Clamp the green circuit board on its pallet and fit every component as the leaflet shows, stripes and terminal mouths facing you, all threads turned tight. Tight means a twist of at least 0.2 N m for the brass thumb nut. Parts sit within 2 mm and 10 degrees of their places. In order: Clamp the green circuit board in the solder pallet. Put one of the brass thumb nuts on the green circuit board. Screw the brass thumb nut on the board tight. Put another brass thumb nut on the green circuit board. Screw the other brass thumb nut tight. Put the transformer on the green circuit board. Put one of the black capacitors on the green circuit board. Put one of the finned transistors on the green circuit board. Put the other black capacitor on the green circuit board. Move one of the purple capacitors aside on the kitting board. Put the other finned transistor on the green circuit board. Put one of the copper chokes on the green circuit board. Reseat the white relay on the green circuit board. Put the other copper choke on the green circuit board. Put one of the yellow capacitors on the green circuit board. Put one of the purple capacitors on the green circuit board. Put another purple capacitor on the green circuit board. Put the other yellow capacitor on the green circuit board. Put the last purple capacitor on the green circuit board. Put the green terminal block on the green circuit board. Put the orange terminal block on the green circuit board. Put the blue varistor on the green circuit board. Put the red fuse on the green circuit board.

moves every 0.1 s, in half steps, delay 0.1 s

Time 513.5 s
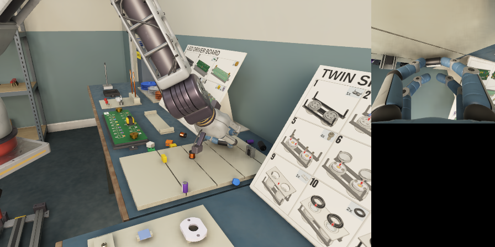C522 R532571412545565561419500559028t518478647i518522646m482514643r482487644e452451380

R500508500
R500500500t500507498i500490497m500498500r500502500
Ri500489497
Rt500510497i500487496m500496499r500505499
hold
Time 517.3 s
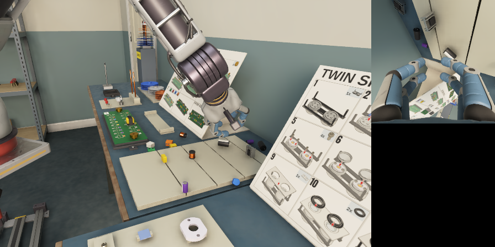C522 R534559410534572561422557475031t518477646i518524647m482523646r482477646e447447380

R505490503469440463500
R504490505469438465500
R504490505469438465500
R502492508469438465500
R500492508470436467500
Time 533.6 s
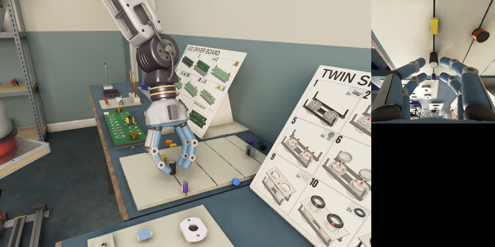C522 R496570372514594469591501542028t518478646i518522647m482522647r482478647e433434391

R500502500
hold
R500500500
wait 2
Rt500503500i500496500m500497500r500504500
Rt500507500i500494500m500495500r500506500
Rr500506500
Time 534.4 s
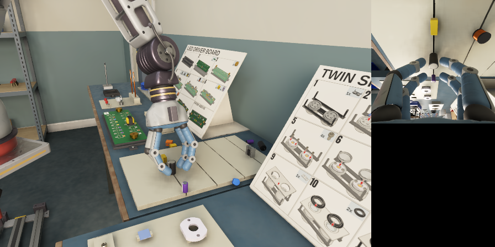C522 R496571372514594469591501542024t518479646i518520647m482520646r482480647e433434391

Rt500505500i500494500m500495500r500506500
Rt500505500i500499500m500495500r500505500
Rt500499500m500495500
Rt500505498i500490496m500494497r500508497
Rt500510495i500481492m500487494r500514493
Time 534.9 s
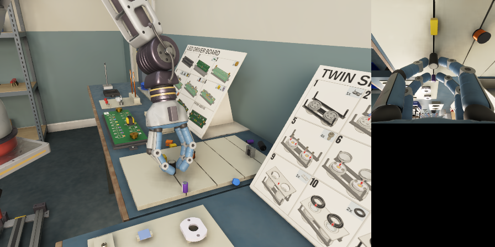C522 R496571372514594469591501542016t518484647i518516647m482512646r482489646e433434391

Rt500515493i500476489m500483491r500519490
Ri500478491m500487494r500513493
R500486500t500515494i500478490r500512494
R499460502m500488495
R489442520
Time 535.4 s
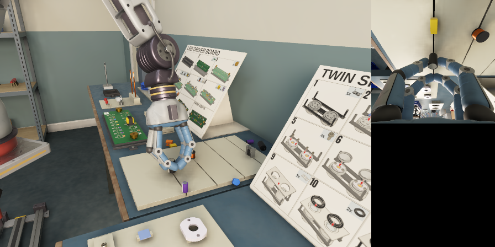C522 R496567372514594469591501542013t518486646i518515646m482507643r482495643e431432391

R474436549
R460450580
R448476602
R443496614
R442500616500502500500
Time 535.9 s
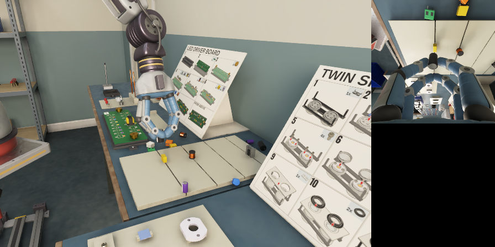C522 R485557393514594468591501542013t518486646i518515646m482506643r482495643e418425400

R442500616499502498500
R441502614
R442502616
R442500616500502500500
R442500616
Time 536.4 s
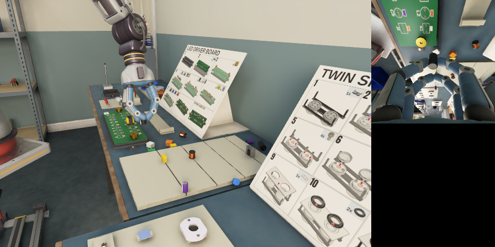C522 R469557424515593467591500541013t518486646i518515646m482506643r482495643e410424414

R442502616
R442502616
R442500616
R442502612500502500500
R447504605
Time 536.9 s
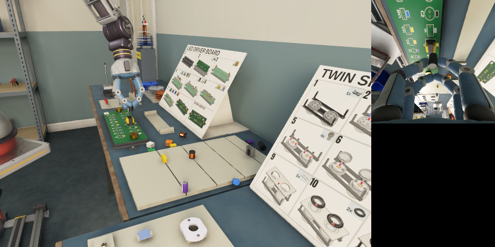C522 R455557451515593466591500541013t518486646i518515646m482506643r482495643e405425425

R457514589
R465526568
R478538546
R490540522
R498532507
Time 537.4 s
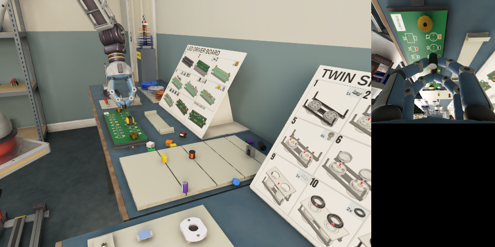C522 R445564469515593466592500540013t518486646i518515646m482506643r482495643e404432440

hold
R500504500
hold
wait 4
R502502499
R502504499
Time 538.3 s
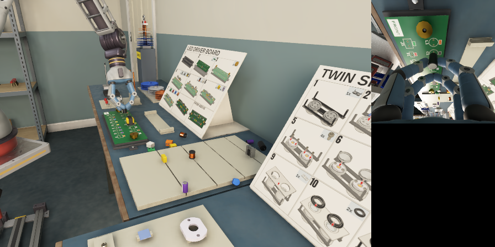C522 R445566469515593466592500540013t518486646i518515646m482506643r482495643e404433442

R502506499
R501506498
R501506498
R500506500
hold
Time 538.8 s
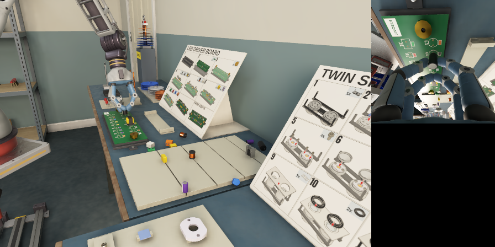C522 R446568469515593466592500540013t518486646i518515646m482506643r482495643e405434442

R500506500
R500500500
hold
hold
hold
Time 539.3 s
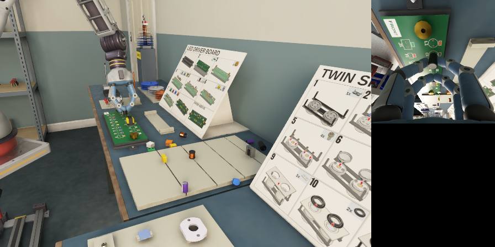C522 R445568469515593466592500540013t518486646i518515646m482506643r482495643e405434442

hold
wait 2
R500498500
R502496501499500502500
R505498503496500507500
R507502502496500509500t500516493i500479491
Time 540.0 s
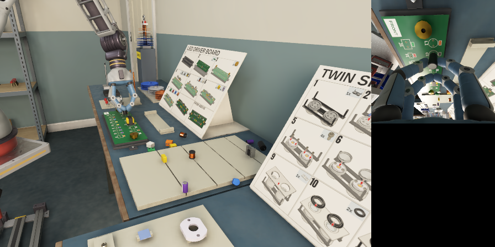C522 R446567469515593466592500540013t518486646i518515646m482506643r482495643e405434442

R504504501
R500504500
hold
hold
R498502499
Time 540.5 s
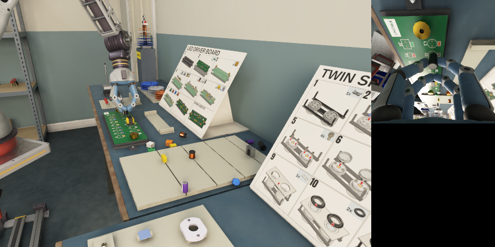C522 R446568470511593464591505540013t518486646i518515646m482506643r482495643e407435443

hold
R498502499
hold
hold
R500502500
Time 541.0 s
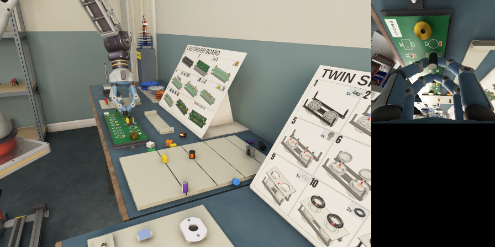C522 R446568469511593464591505540013t518486646i518515646m482506643r482495643e407435443

R502504499
R502504499
R501504502
R501504502
R500504500
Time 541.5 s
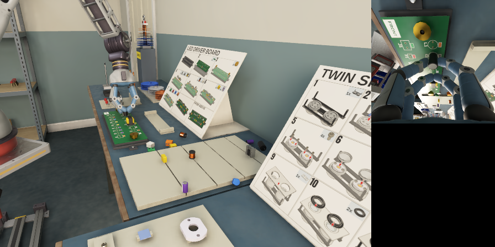C522 R446569470511593464591505540013t518486646i518515646m482506643r482495643e407435444

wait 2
Rt500513494i499483493m500491495r500510495
Rt500505498i500493498m500496498r500504498
Rt500499500i500500501m500501500r500499500
Ri500501500
Rt500499500
Ri500501499m500501500r500499500
Rt500498500i500502500m500502500r500498500
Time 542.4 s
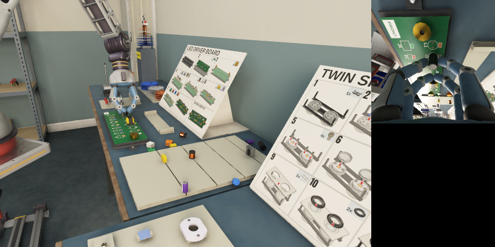C522 R446569469511593464591505540018t518484646i518517647m482508644r482493644e407436444

Rt500494500i500505500m500508501r500492501
Rm500509502r500489502
Rt500498500i500502500m500509502r500490502
Rm500506502r500493502
R500494500r500496501
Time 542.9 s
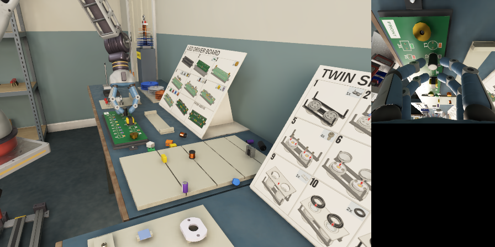C522 R446569469511593464591505540026t518479646i518521647m482519646r482482646e407436444

R500486500m500502501r500497501
R500476500
R500472500m500501500
R500478500
hold
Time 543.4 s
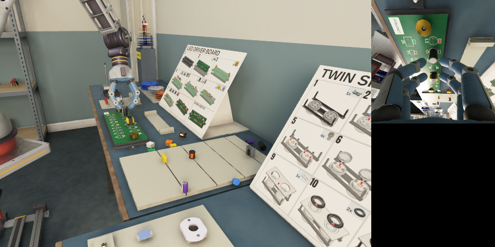C522 R446564470511593465591505540026t518479646i518521647m482520647r482479647e406434442

hold
hold
R512486490t501501499i500497499m500498499r500503499
R529474477t501505499i500492498m500492498r500508498
R553478460498500501500t500501500i500498500m500498500r500502500
R574492446498500499500t500504499i500494498m500494498r500506498
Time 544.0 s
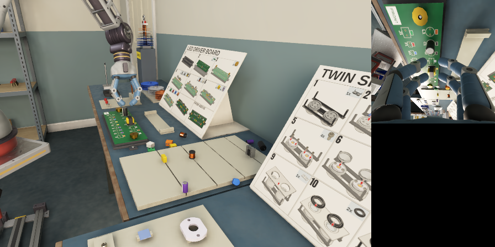C522 R450561466511593464591505540019t519482646i518517646m482517645r482484645e406432438

R589498433497500497500t500498501i500504501m500504501r500496501
R594498428497500497500
R596500427497500497500
R598500426496500495500
R596500427495500495500
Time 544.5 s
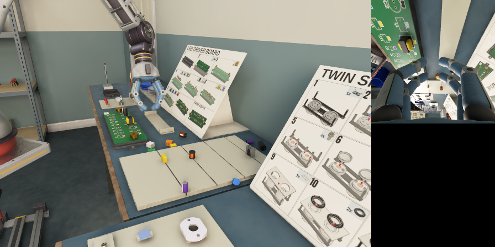C522 R477560447513592462592504540023t519480647i518520646m482520646r482481646e419433429

R596498427495498495500
R596498427495498495500
R595500425496500495500
R596500427496500495500
R596498427495498495500
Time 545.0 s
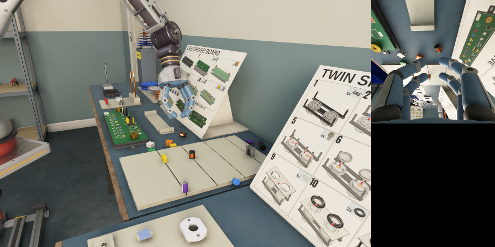C522 R500560429515590459592502540024t519480647i518520646m482520646r482480646e429437423

R596500429495498495500
R596500427496500495500
R596500427496500495500
R594502428496498495500
R587506434497498497500
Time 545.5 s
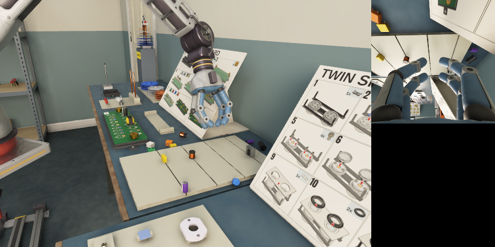C522 R526560410519588456591501540024t519480647i518520646m482520646r482480646e442445415

R579506440497500497500
R567508450497500497500
R554508457
R543506467
R532504474
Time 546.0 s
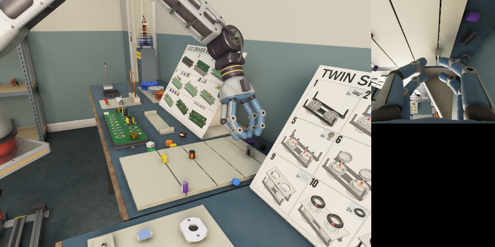C522 R545562396520587455591500541024t519480647i518520646m482520646r482480646e455456407

R517502487
hold
hold
hold
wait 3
R502510501498500499500
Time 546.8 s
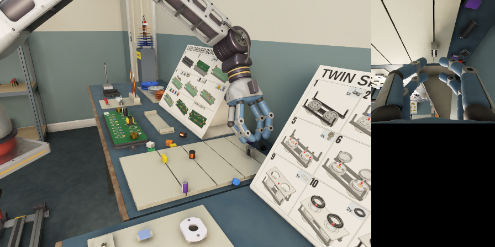C522 R547562394521587455591500541024t519480647i518520646m482520646r482480646e456458406

R504520501
R504526501
R502524499
R502520499
R500512500
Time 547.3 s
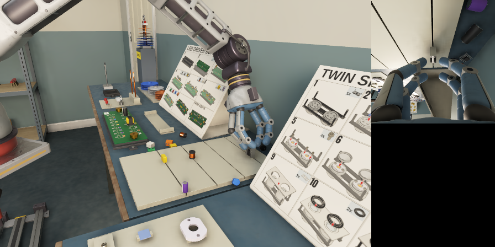C522 R548567394521586454591500541024t519480647i518520646m482520646r482480646e458460407

R500508500
R500506500
hold
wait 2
Rt500504500i500497500m500497500r500503500
Rt500505500i500495500m500496500r500505500
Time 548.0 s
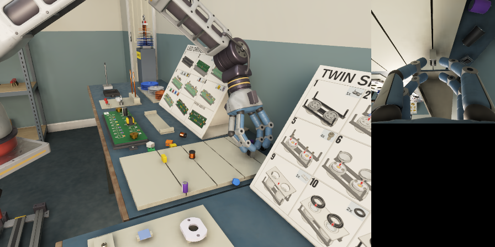C522 R548569394521586454591499541022t519481647i518520646m482520646r482481646e458461407

Rt500505500m500496500
Rt500505500i500495500m500496500r500505500
Rt500505500i500495500m500496500r500505500
Rt500505500i500495500m500496500r500505500
Rt500500499i500500499m500496500r500505500
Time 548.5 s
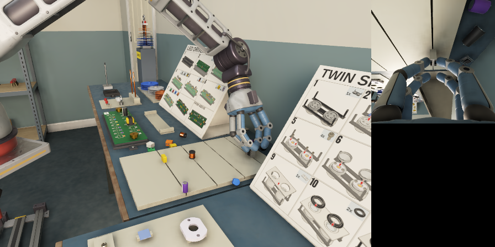C522 R548569394521586454591499541010t519488647i518514647m482513646r482488647e458461407

Rt500499499i500500499m500496500r500505500
Rm500496500r500505500
Rm500496500r500505500
Rm500495500
Rm500495500
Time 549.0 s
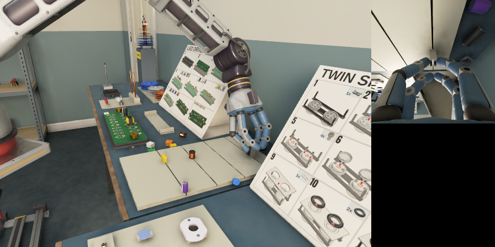C522 R548569394521586454591499541012t519487646i518515646m482508647r482494647e458461407

Rt500504499i500495499m500495498r500506498
Rt500509497i500486495m500488494r500514493
Rt500514494i500479491m500481489r500521488
Rt500514493i500480490m500480488r500521487
R498488501t500515493i500480490m500480489r500521488
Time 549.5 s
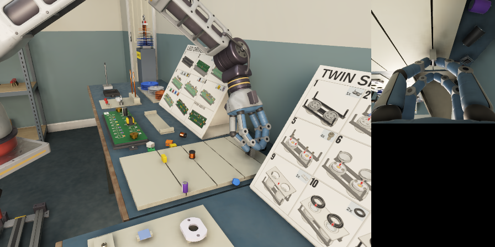C522 R548569394521586454591499541007t519489646i518512646m482506646r482496646e458461407

R499464502
R484444511i500480491
R462434526
R435448543
R413472558
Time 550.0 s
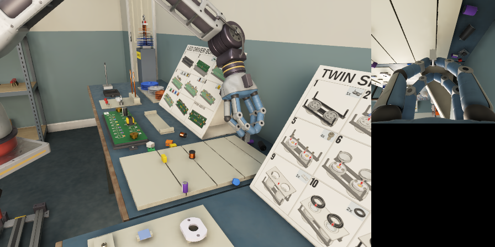C522 R541556399522586454591499541007t519489646i518512646m482506646r482496646e450451409

R400494566
R399500568
R399502568
R398500566
R398502566
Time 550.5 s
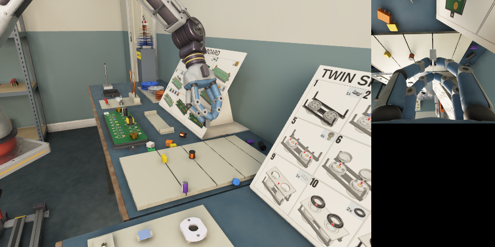C522 R514555416522586454591499541007t519489646i518512646m482506646r482496646e435439417

R398502566
R399502568
R399500568
R398502566
R398500566
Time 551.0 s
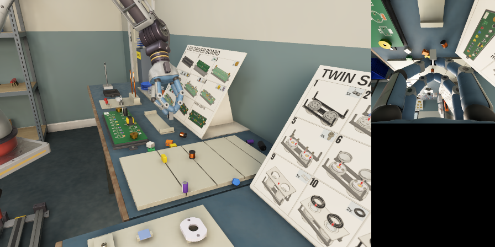C522 R486556434522586453591499541007t519489646i518512646m482506646r482496646e420432425

R399502568
R399500568
R403504563
R411506559501502502500
R427514550
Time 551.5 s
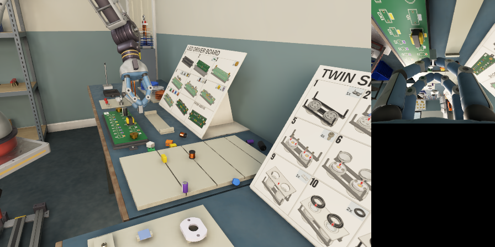C522 R460556451522586453591499541007t519489646i518512646m482506646r482496646e408430433

R444528537
R465538522
R482540511
R495530504
R501514502
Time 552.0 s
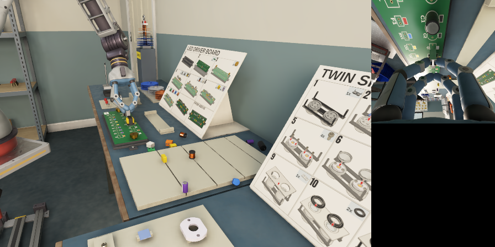C522 R451564456521586453592500540007t519489646i518512646m482506646r482496646e406433440

hold
hold
hold
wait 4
R498502501500502500500
hold
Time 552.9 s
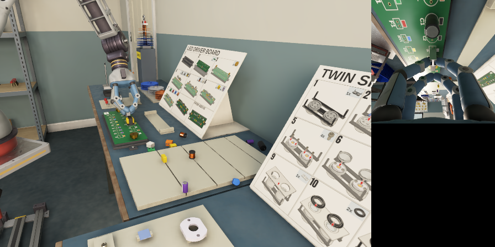C522 R451565456521586453592500540007t519489646i518512646m482506646r482496646e407434441

R498504501
R500504500
R500506500
R500504500
R500506500
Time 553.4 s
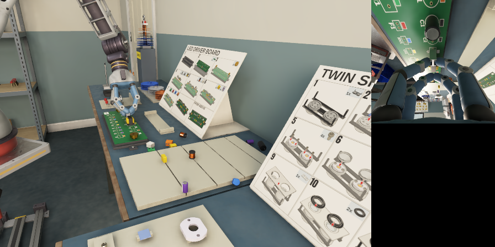C522 R451566456520586453592500540007t519489646i518512646m482506646r482496646e408434441

R500506500
R500508500
hold
hold
R500500500
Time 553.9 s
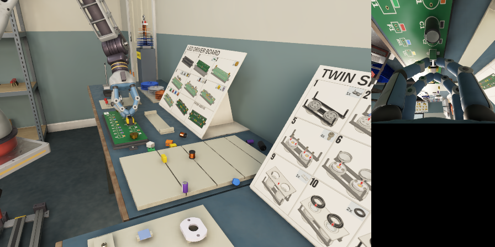C522 R451567456520586453592500540007t519489646i518512646m482506646r482496646e408435442

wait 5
Rt500507497i500489496m500490495r500511495
Rt499500500i500499500m500499500r500501500
Rt500499500i500501500m500501500r500499500
hold
Rt500500499i500500499m500500499r500500499
Rt500499500i500501500m500501500r500499500
Rt500495500i500505500m500504500r500495500
Rt500490500i500510500m500511500r500488500
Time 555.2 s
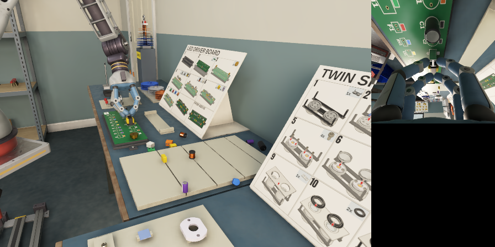C522 R451567456520586453592500540014t518485646i518516646m482510646r482493646e408435442

Rt500489500i500511500m500514500r500484500
Rt500489500i500512500m500515500r500483500
Rt500490500i500511500m500513500r500485500
Rt500494500i500506500
Rt500498500i500502500r500495500
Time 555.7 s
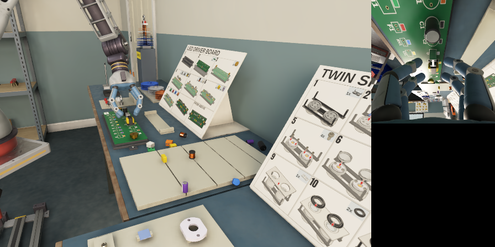C522 R451567456520586453592500540046t518469646i518531646m482529646r482471646e408435442

Ri500499500
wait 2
R501488498502500499500
R507464494504500499500
R525454478506502500500
R556462457506504507500
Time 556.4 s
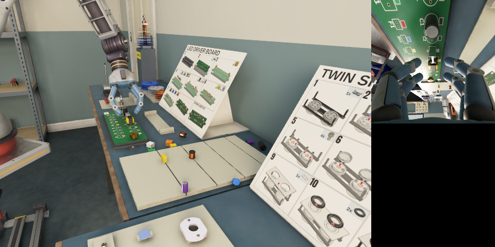C522 R452562455521587455592498540046t518469646i518531646m482530646r482470646e406431437

R582478437508504512500
R598492428509500516500
R601500425511494518500
R603502425511486518500
R601500423513480515500
